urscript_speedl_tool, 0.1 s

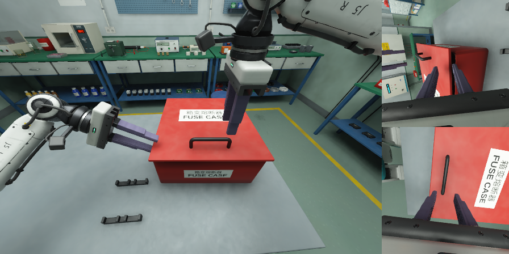R 107 228 270, 1 100 1, 0 -1 100, 47. L -126 311 269, 85 52 2, -52 85 -13, 39. Base. Head -5 42. Camera 1308, 0 67 74, 100 0 0

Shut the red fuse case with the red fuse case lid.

speedl(in_tool([0.098, -0.012, 0.025, 0.00, 0.00, 0.00]), a=5) # right
rq_move(161) # right
speedl(in_tool([0.000, 0.000, 0.000, 0.00, 0.00, 0.00]), a=5) # left
rq_move(178) # left
set_base([0.000, 0.000, 0.00])
set_head([0.00, 0.00])
